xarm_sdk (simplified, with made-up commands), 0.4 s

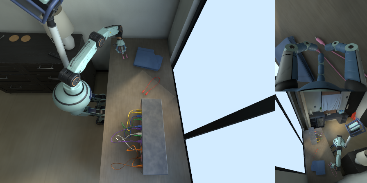R 424 407 54, 5 -46 -88, -10 88 -47, 23, tips 0 -19 133, 17 9 132, -17 10 132. Base. Camera 324 -648 1208, 13 43 -89, 98 -20 5
arm.set_servo_cartesian([423.9, 407.1, 54.0, -152.1, 0.1, -173.8])
arm.set_gripper_position(137)
arm.move_thumb(0.0, -19.2, 132.9)
arm.move_index(16.9, 9.5, 132.3)
arm.move_middle(-17.0, 10.0, 132.4)
base.move(0.0, 0.0, 0.0)

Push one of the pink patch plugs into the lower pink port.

arm.set_servo_cartesian([423.7, 407.2, 33.2, -151.9, -0.2, -172.7])
arm.set_gripper_position(141)
arm.move_thumb(0.0, -20.0, 132.9)
arm.move_index(17.2, 9.6, 132.4)
arm.move_middle(-17.0, 10.0, 132.5)
base.move(0.0, -0.2, 0.0)
